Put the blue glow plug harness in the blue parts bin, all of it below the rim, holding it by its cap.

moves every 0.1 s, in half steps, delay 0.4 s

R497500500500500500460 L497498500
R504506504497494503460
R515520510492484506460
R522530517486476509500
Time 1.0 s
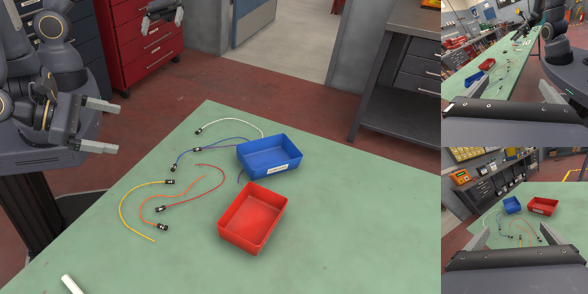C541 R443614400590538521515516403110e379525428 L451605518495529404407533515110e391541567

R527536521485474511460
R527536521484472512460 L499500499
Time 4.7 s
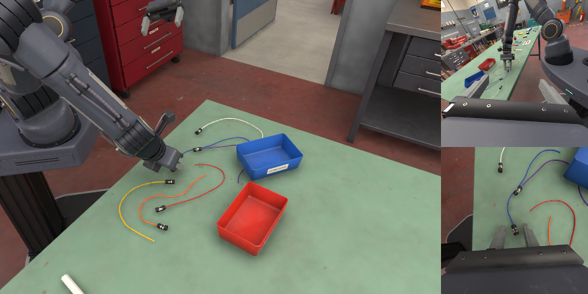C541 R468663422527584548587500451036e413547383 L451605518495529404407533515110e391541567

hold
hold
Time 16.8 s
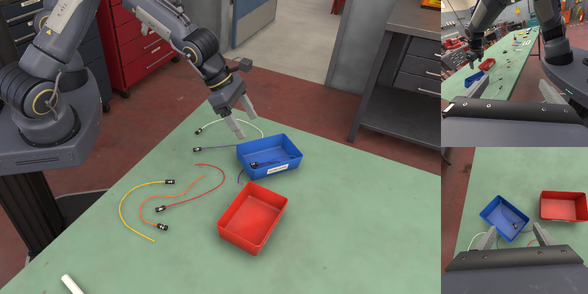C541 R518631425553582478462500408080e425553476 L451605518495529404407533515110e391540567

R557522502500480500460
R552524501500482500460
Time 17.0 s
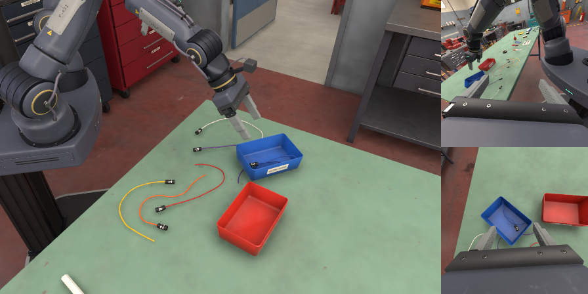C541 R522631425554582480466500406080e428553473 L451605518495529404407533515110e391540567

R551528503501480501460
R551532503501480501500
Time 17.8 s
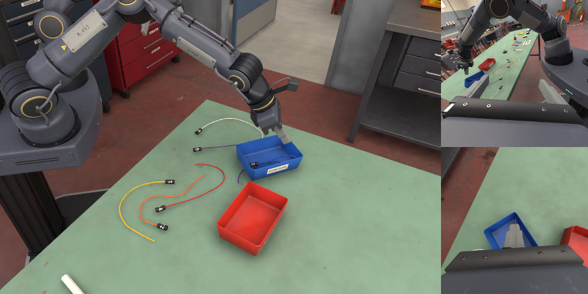C541 R546644426554584496493500400000e447565458 L451605518495529404407533514110e391540567

R499534499e511522499
R497530500e511520499
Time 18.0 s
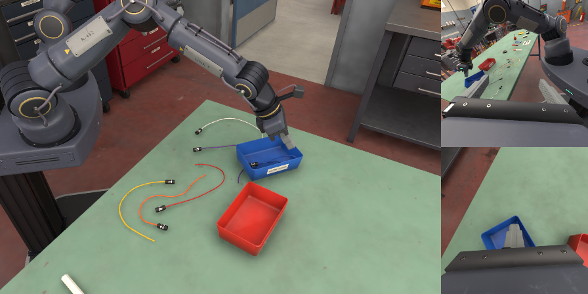C541 R549648426554584498496499400000e450568456 L451605518495529404407533515110e391540567

R499524499e508516499
R499516499
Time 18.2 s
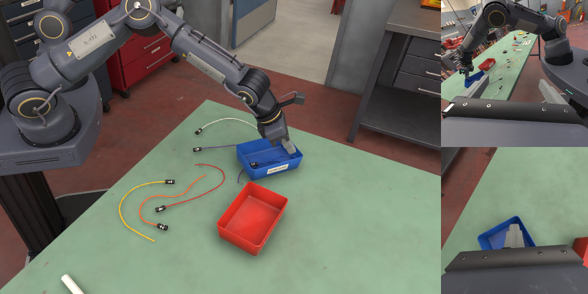C541 R550653426554584498497500400000e452571456 L451605518495529404407533515110e391540567

hold
R497480500
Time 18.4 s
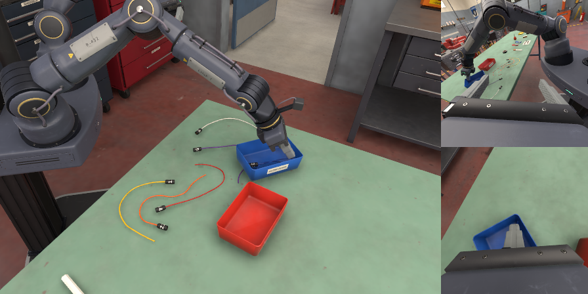C541 R550657426554584498496500400000e453573456 L451605518495529404407533515110e391541567

R496454499
R493426499
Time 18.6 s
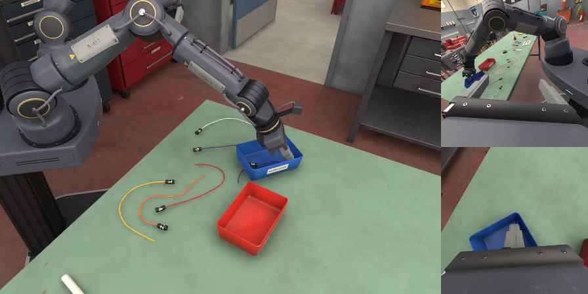C541 R550660426554584498497500400000e454574456 L451605518495529404407533515110e391540567

R487410499501500499540
R470406500500500497540
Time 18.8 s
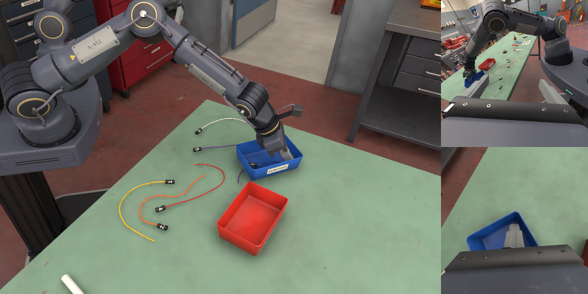C541 R550661426554584498496500400000e454575455 L451605518495529404407533515110e391540567

R452418500500500497540
R435434501500500497540e443436513
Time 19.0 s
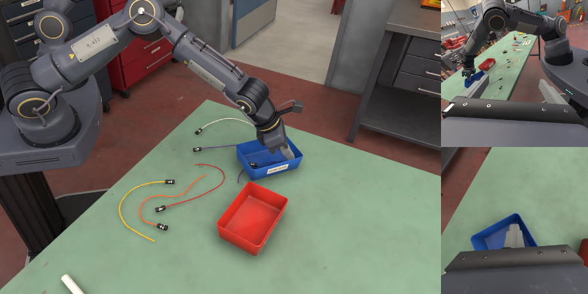C541 R550656426554584498497500400000e453572456 L451605518495529404407533515110e391540567

R422456500500500497540e438438512
R429476501501500499540e448452505
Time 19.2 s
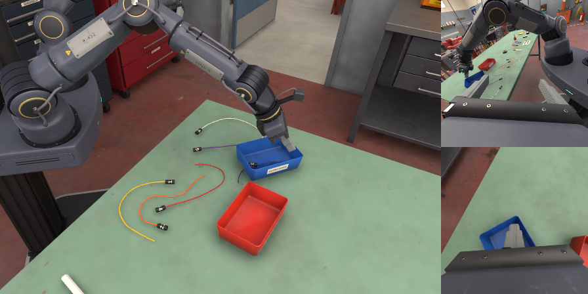C541 R549647426555584498497500400000e450567456 L451605518495529404407533515110e391540567

R446488500500500500531
R472496499
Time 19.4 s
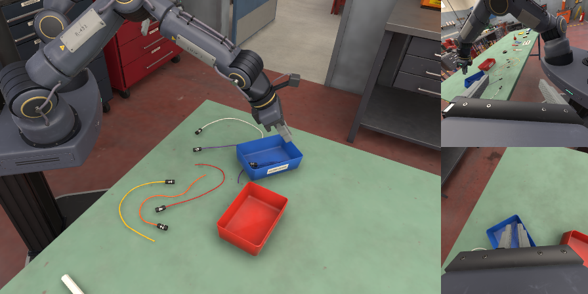C541 R544638427556583498497500400020e444560457 L451605518495529404407533515110e391540567

hold
R499500499500500500500
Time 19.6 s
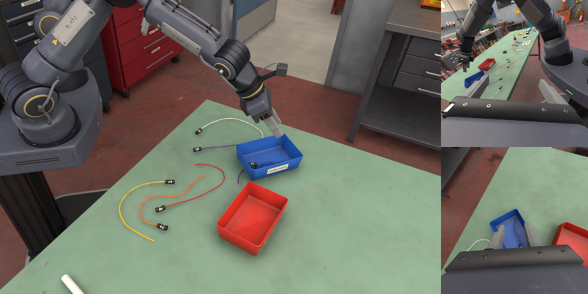C541 R536632427557582498497500400049e437552458 L451605518495529404407533515110e391540567

hold
hold
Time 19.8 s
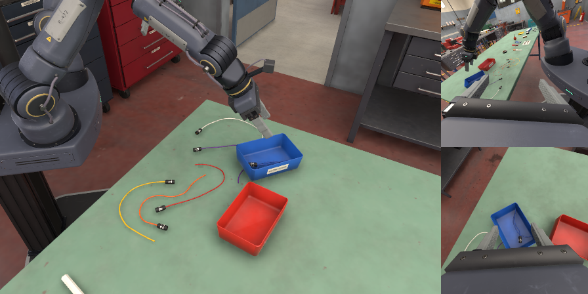C541 R530631427557582498497500400078e432548458 L451605518495529404407533515110e391541567

hold
hold
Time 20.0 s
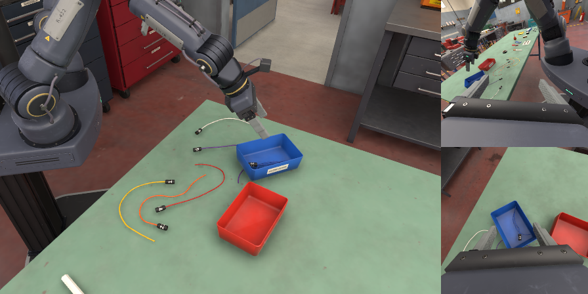C541 R529631427557582498497500400080e431548458 L451605518495529404407533515110e391541567

hold
hold
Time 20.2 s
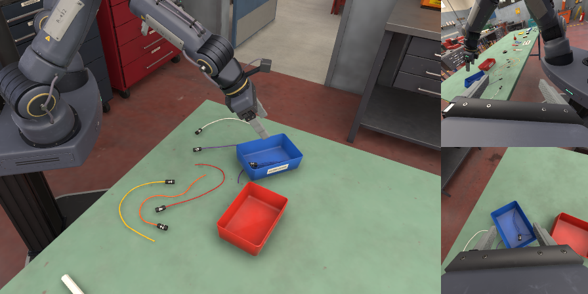C541 R529631427557582498497500400080e432548458 L451605518495529404407533515110e391541567

hold
hold
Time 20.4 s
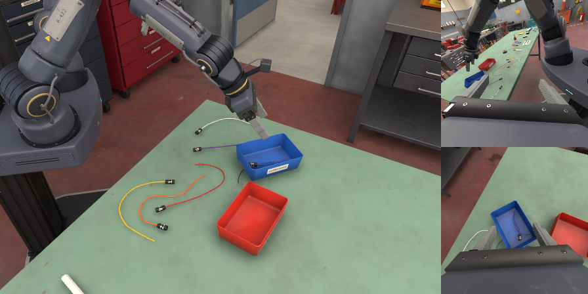C541 R529631427557582498497500400080e432548458 L451605518495529404407533515110e391541567

hold
hold
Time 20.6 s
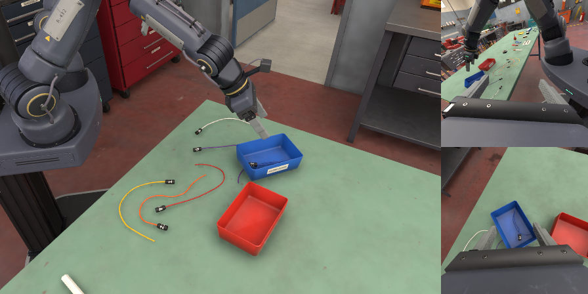C541 R529631427557582498497500400080e432548458 L451605518495529404407533515110e391541567

hold
hold
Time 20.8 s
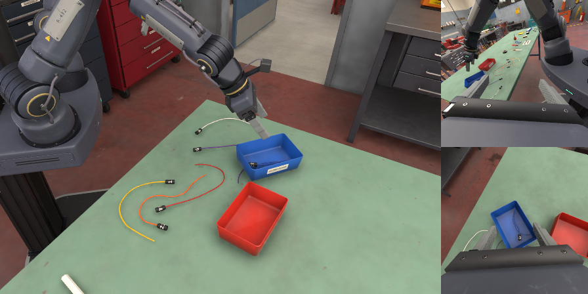C541 R529631427557582498497500400080e432548458 L451605518495529404407533515110e391541567

hold
hold
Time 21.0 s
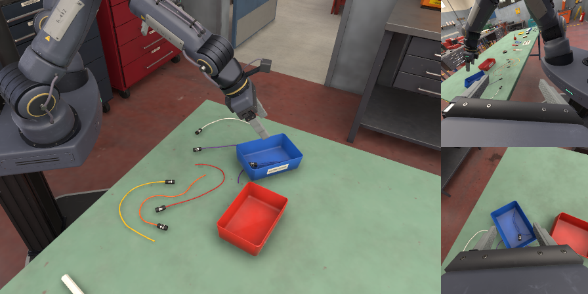C541 R529631427557582498497500400080e432548458 L451605518495529404407533515110e391541567

hold
hold
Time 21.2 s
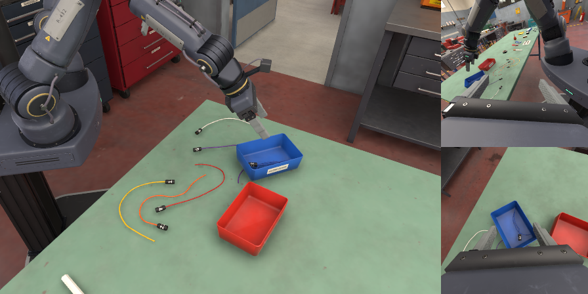C541 R529631427557582498497500400080e432548458 L451605518495529404407533515110e391541567

done
